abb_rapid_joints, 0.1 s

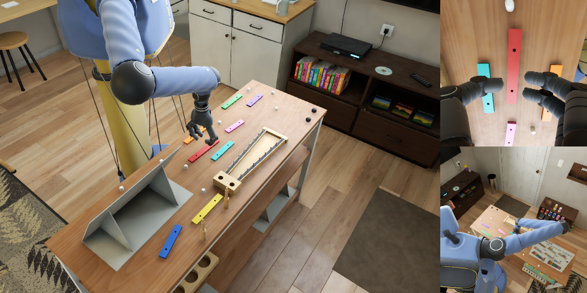R joints 83 66 -122 133 -63 -27 2, 422 -368 73, 0 -1 -100, -86 51 0, 31, tips 0 -27 159, 15 26 160, -15 26 160. Torso joints 862. Base. Camera 701 -1465 1131, -13 71 -70, 98 18 1
MoveAbsJ [83.3,66.2,-121.6,132.9,-62.9,-27.2,2.1], vmax, fine, tool0;
g_MoveTo 30.8;
Set_thumb [0.0,-27.4,158.7];
Set_index [15.2,25.9,160.0];
Set_middle [-15.2,25.9,160.0];
Set_torso [862.2];
Set_base [0.0,0.0,0.0];

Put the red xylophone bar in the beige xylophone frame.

MoveAbsJ [81.5,65.4,-121.7,131.5,-61.3,-28.2,1.0], vmax, fine, tool0;
g_MoveTo 31.1;
Set_index [15.2,26.1,160.1];
Set_middle [-15.2,26.1,160.1];
Set_base [0.0,0.1,0.0];
